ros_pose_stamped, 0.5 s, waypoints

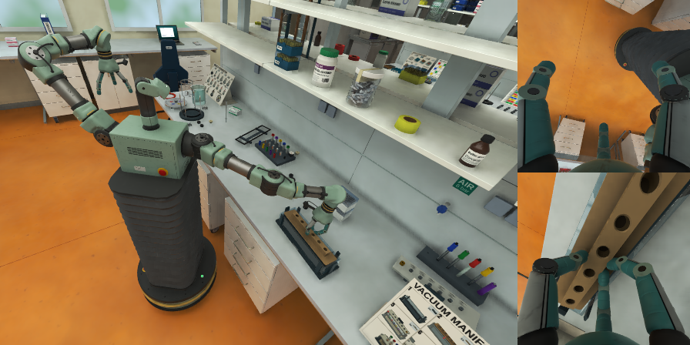R -139 -785 997, -11 19 -98, 58 -78 -22, 23, tips 0 -34 147, 9 7 145, -12 7 144. L 319 319 1366, 0 0 -100, 0 -100 0, 142, tips 0 82 147, 71 -41 147, -71 -41 147. Base. Camera -843 -487 1903, 77 0 -64, 9 -99 11
right_pose: {position: {x: -0.1390, y: -0.7853, z: 0.9966}, orientation: {x: -0.944, y: -0.310, z: 0.025, w: 0.107}}
right_gripper: {position: 0.0234}
right_thumb: {thumb_x: 0.0000, thumb_y: -0.0337, thumb_z: 0.1468}
right_index: {index_x: 0.0095, index_y: 0.0071, index_z: 0.1447}
right_middle: {middle_x: -0.0117, middle_y: 0.0068, middle_z: 0.1442}
left_pose: {position: {x: 0.3192, y: 0.3193, z: 1.3658}, orientation: {x: 1.000, y: 0.001, z: -0.001, w: 0.000}}
left_gripper: {position: 0.1421}
left_thumb: {thumb_x: 0.0000, thumb_y: 0.0820, thumb_z: 0.1466}
left_index: {index_x: 0.0711, index_y: -0.0410, index_z: 0.1465}
left_middle: {middle_x: -0.0711, middle_y: -0.0410, middle_z: 0.1465}
base: {forward: 0.0000, left: 0.0000, turn_left: 0.000}

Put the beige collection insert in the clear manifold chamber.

right_pose: {position: {x: -0.1406, y: -0.7821, z: 0.9732}, orientation: {x: -0.949, y: -0.315, z: 0.007, w: 0.022}}
right_gripper: {position: 0.0086}
right_thumb: {thumb_x: 0.0000, thumb_y: -0.0192, thumb_z: 0.1418}
right_index: {index_x: 0.0082, index_y: -0.0027, index_z: 0.1417}
right_middle: {middle_x: -0.0117, middle_y: -0.0009, middle_z: 0.1422}
left_pose: {position: {x: 0.3193, y: 0.3197, z: 1.3657}, orientation: {x: 1.000, y: 0.001, z: 0.000, w: 0.000}}
base: {forward: 0.0000, left: -0.0001, turn_left: 0.000}
